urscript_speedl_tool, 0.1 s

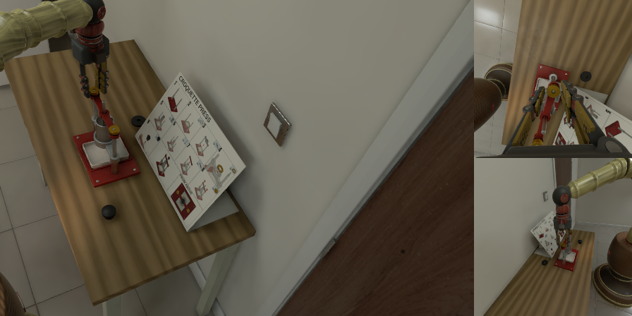R -254 930 987, 0 100 0, 66 0 75, 37. Base. Camera 1944, 16 75 64, 98 -20 0

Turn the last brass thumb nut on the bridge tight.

speedl(in_tool([0.000, 0.000, 0.000, 0.01, 0.00, -1.91]), a=5)
rq_move(183)
set_base([0.000, 0.000, 0.00])
